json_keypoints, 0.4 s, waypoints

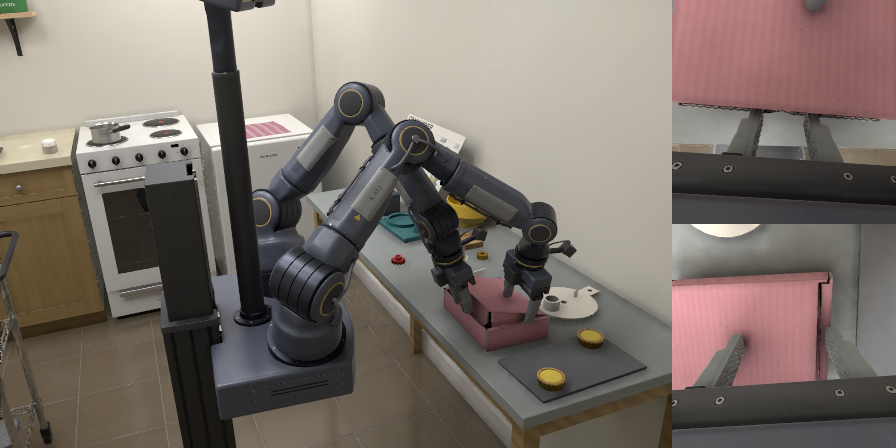R 550 -124 77, -1 22 -97, 5 -97 -22, 80. L 442 -67 72, 30 2 -95, 4 -100 0, 40. Base. Camera -111 -1188 786, 21 90 -38, 97 -25 -5
{"right": {"points": [551.4, -150.4, 193.7, 547.6, -75.1, 87.9, 552.9, -172.0, 65.6]}, "left": {"points": [406.3, -68.9, 186.2, 443.3, -96.9, 71.6, 440.8, -37.3, 71.8]}, "base": [0.0, 0.0, 0.000]}

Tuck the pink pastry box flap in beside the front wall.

{"right": {"points": [550.1, -143.2, 186.8, 546.5, -72.6, 77.7, 551.9, -171.1, 59.9]}, "left": {"points": [412.3, -68.6, 182.0, 444.8, -96.7, 66.1, 442.3, -37.1, 66.3]}, "base": [0.0, 0.2, 0.000]}
